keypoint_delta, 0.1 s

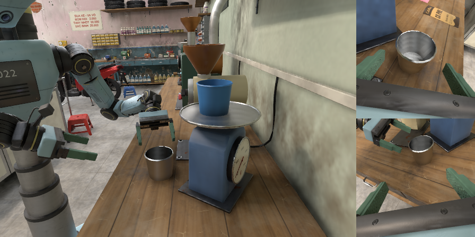R -275 283 551, 74 50 46, 53 0 -85, 110. L -92 338 703, 16 49 -85, -98 1 -18, 110. Camera 442, -2 35 94, 100 4 0

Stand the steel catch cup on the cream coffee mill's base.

R500500500 L504525476501500500501500500
